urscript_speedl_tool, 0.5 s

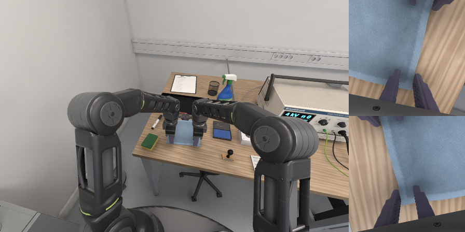R 121 650 453, 0 100 0, 11 0 99, 26. L -15 650 467, 0 100 0, -11 0 -99, 26. Camera 680, 0 70 71, 100 0 0

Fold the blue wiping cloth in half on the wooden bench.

speedl(in_tool([0.003, 0.001, 0.025, 0.00, 0.00, 0.00]), a=5) # right
rq_move(194) # right
speedl(in_tool([-0.001, 0.002, 0.026, 0.00, 0.00, 0.00]), a=5) # left
rq_move(195) # left
